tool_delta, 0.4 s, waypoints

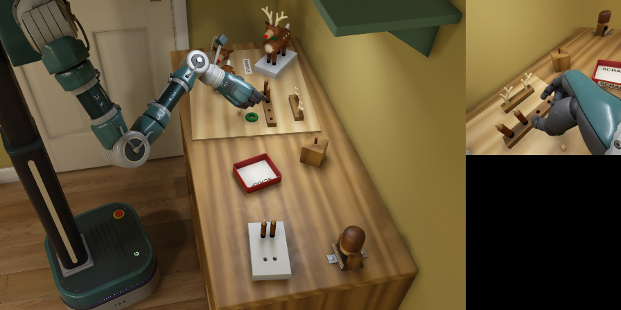R 78 928 1141, 60 66 46, 61 -1 -79, 20, tips 15 22 124, 15 71 126, 7 44 74, -10 40 66, -22 39 60. Base. Camera 1028, 0 72 69, 100 0 0

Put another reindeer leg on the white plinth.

R505487521502500499501t500500500i500500500m500500500l500500500 B500500500
